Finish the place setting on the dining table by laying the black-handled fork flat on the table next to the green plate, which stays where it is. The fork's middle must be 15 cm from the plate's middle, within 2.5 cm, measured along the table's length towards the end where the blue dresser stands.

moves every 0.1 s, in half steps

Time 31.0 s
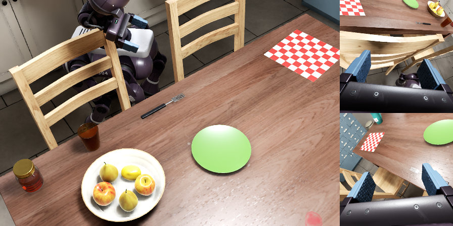C548 R470700515590541485474524407094e485616522 L531711643510544411404479479094e490754729

R500500500500500500460
R501502498504502501460
R501504496509504506460e497490507
R501510492515506510500e491474511
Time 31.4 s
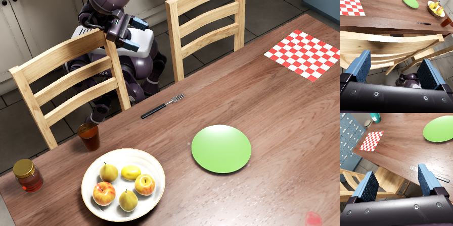C548 R470701515589544485471527408073e485615523 L531711643510544411404479479094e490754729

R501514487524510516468e505476519
R502516486527514519500e526490526
R503516486528514522500e537498530
R503518486527514524500e539498533
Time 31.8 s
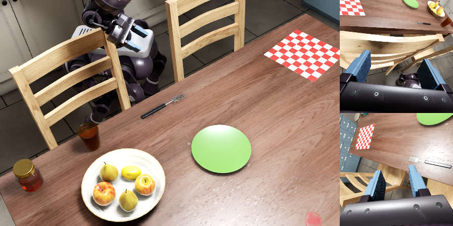C548 R470704512580559487458539418048e488612528 L531711643510544411404479479094e490754729

R502516486525516523500
R502516486523518522500
R502516486523518524500
R501516487522518526500
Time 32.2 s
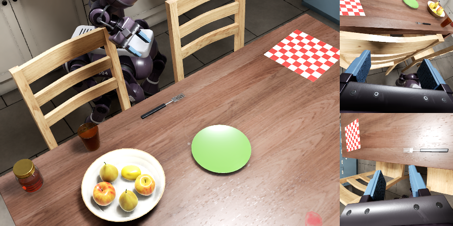C548 R471708508566574489441544432048e496612535 L531711643510544411404479479094e490754729

R501516487522518526500
R502516486520520525500
R500514485517522526500
R499514487515522528500
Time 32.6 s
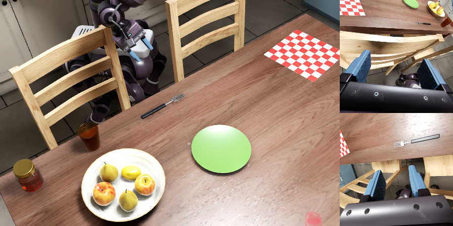C548 R471711505550586492424539449048e504615542 L531711643510544411404479479094e490755729

R498514488513524527500
R499514487511524526500e540532534
R499514487511526526500e540536534
R500514489509526525500e538534535
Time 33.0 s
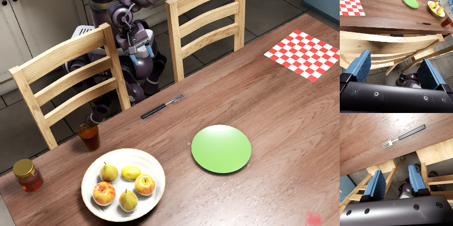C548 R471714503531595492409527467048e513622549 L531711643510544411404479479094e490754729

R500512489505528524500
R500512489503528525500
R500514489503530525500
R500514489502530522500
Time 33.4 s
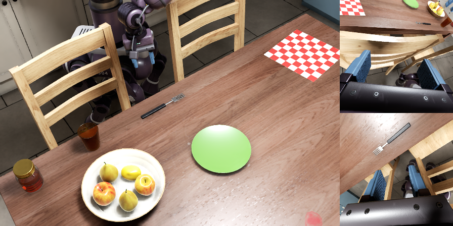C548 R471717500512599490401510488048e520629556 L531711643510544411404479479094e490754729

R500514489498532521500
R500514489496532520500
R501514492496532520500
R502516490495534517500e517534522
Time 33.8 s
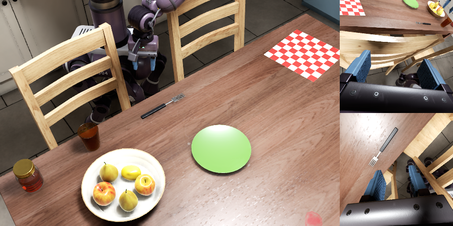C548 R472720498495599487401496512048e525637562 L531711643510544411404479479094e490754729

R502516490494534515500
R501516492492534514500
R501518492492534514500
R504520491491534511500
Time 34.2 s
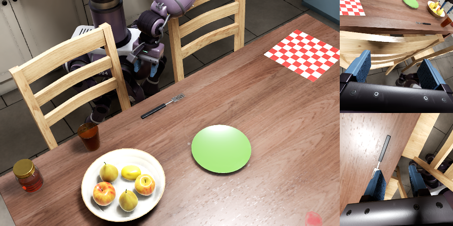C548 R472723496482597485408488537048e528645566 L531711643510544411404479479094e490754729

R504522489490534509500
R504526489488536508500
R504530489486536507500
R507534488484534507500e508542507
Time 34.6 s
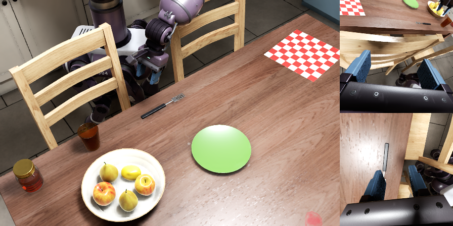C548 R474729494472594483422488561048e530655569 L531711643510544411404479479094e490754729

R508538486483534504500
R512546481482532501500
R513556477480532503500
R513556479482526501500
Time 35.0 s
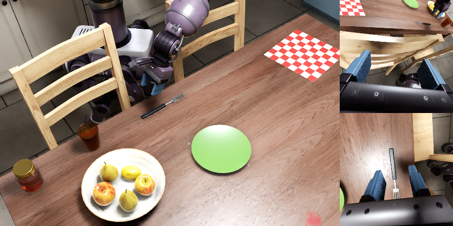C548 R476740490466591478439497579048e531666570 L531711643510544411404479479094e490754729

R510544485487516501500
R506524490
R501510496497502501500
R501502498
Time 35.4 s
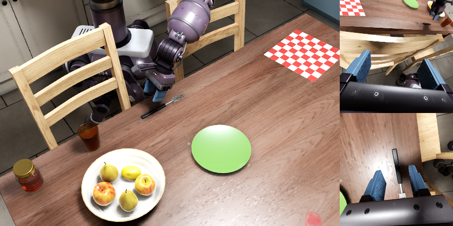C548 R477745488464590476443500582048e531673571 L531711643510544411404479479094e490754729

hold
hold
hold
R498510499
R498522499
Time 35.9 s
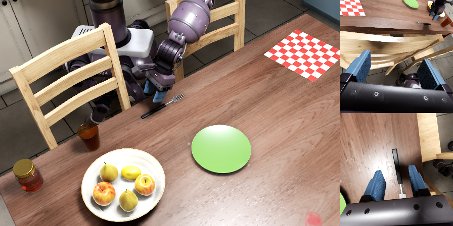C548 R477746488464590475443500582048e531673570 L531711643510544411404479479094e490754729

R499538497
R499548497
R499552497e491546501
R498550499e489560511
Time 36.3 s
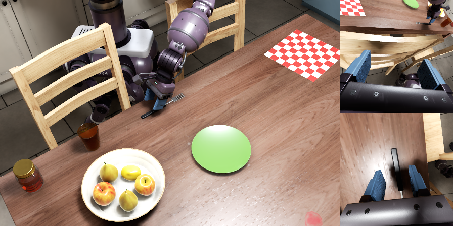C548 R477756488464590476443500582048e530681570 L531711643510544411404479479094e490754729

R500540500498498499500e490556513
R500528500e494544510
R503516499e494532509
R500512500e494528509
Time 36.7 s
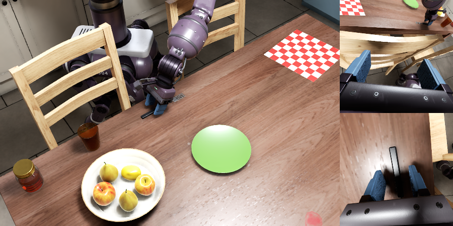C548 R477762488465590475442500582048e528691572 L531711643510544411404479479094e490754729

Re496516505
hold
hold
R497500501500500500460
R498500499500500500460
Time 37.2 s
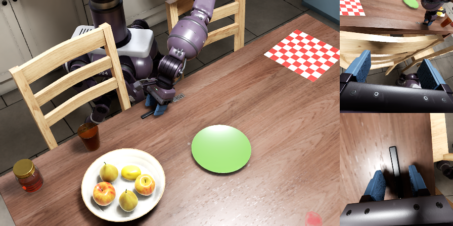C548 R477762488465590475442500582048e528693573 L531711643510544411404479479094e490754729

R500500500500500500460
R500500500500500500460
hold
R500500500
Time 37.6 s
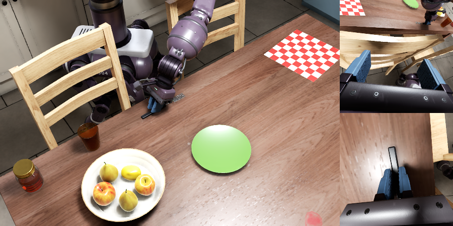C548 R477762488465590475442500582013e528693573 L531711643510544411404479479094e490754729

hold
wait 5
R500488500
R502476501
R510462496502490501500
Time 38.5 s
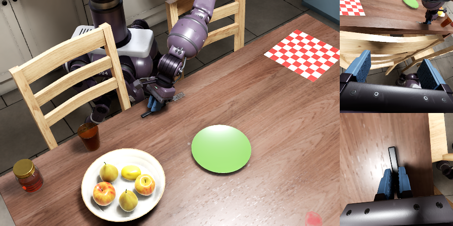C548 R477760488465590475442500582013e528691573 L531711643510544411404479479094e490754729

R523454490502480501500
R544448481500472500500
R562450475500466500500
R577460471501462498500
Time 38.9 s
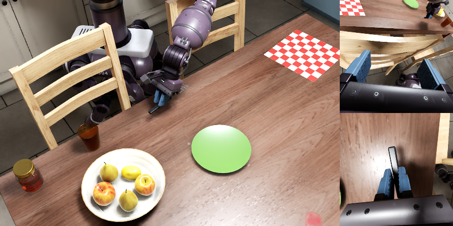C548 R486749484470590469427500569013e530685576 L531711643510544411404479479094e490754729

R582470468501462498500
R585476465500462500500e504480501
R585482465500462500500
R588486464500462500500
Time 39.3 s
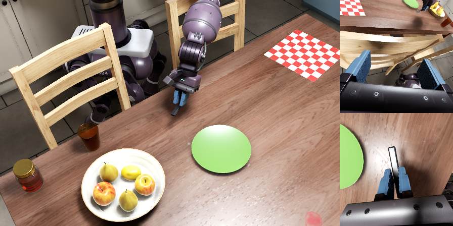C548 R504744478480590462411500546013e531681577 L531711643510544411404479479094e490754729

R589490467501462498500
R589494467501462498500
R588496464501462498500
R587502466500462500500
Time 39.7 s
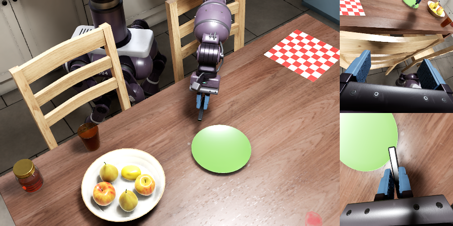C548 R523742471492590458402500519013e530681574 L531711643510544411404479479094e490754729

R587504466500462500500e494498472
R587508466500462500500
R587510466501462498500
R586516468501462498500
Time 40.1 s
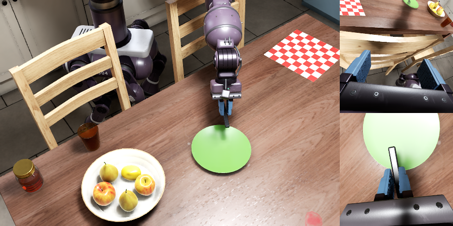C548 R542743464503590457400499491013e529682567 L531711643510544411404479479094e490754729

R587518466500462500500
R584524467500462500500
R582530468501462498500
R575538470501462498500
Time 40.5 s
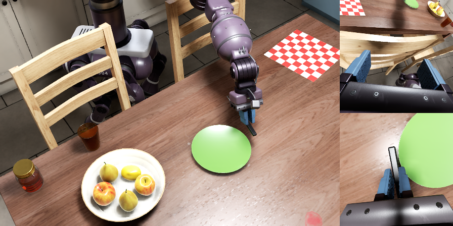C548 R561748458515590460407499464013e524686555 L531711643510544411404479479094e490754729

R566544475501464498500
R546538482501470498500
R526528489501478498500
R510514496501488498500
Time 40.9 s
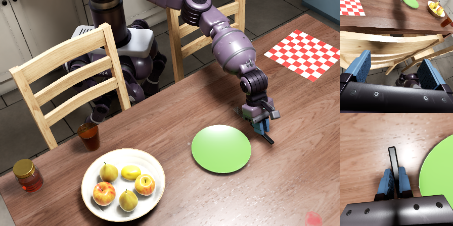C548 R572755454524590464417499444013e516692541 L531711643510544411404479479094e490754729

R503506499500496500500
hold
hold
hold
hold
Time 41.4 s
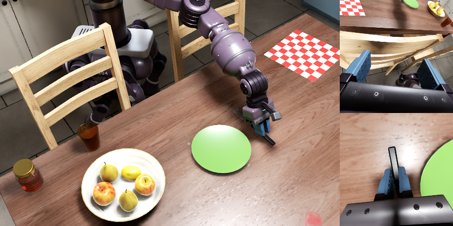C548 R572756454524590465418499442013e515692540 L531711643510544411404479479094e490754729

R499512502
R499524502
R499528502501500498500
R501524503
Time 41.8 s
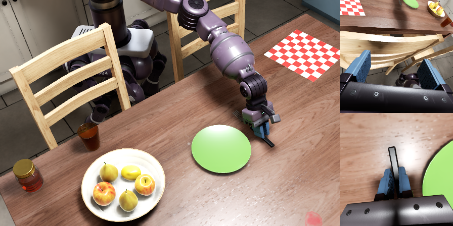C548 R572760454525590465418500442013e513694539 L531711643510544411404479479094e490754729

R501516503
R501512503500498500500
R499512502
hold
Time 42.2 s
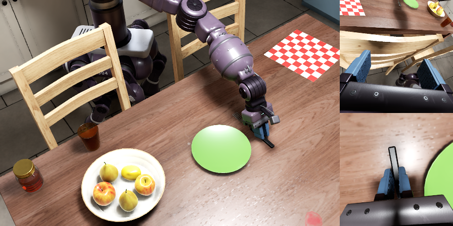C548 R572761455526590465419500442013e512695538 L531711643510544411404479479094e490754729

hold
hold
R499512502499500502521
hold
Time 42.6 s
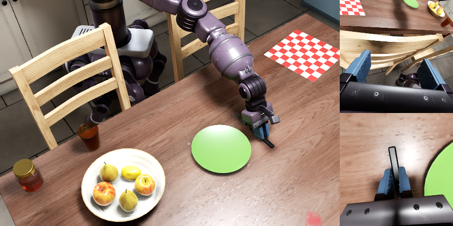C548 R572761455525590464418500442013e512695539 L531711643510544411404479479094e490754729

hold
hold
hold
hold
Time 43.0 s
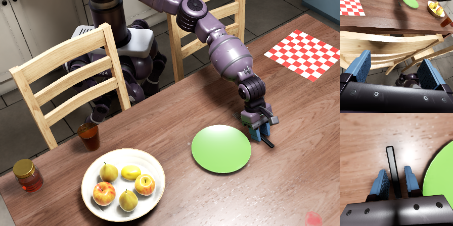C548 R571762454525590464418499442033e513696539 L530711643510544411404479479094e490754729

R507504505
R504490506503500499500
R501472509
R490440513
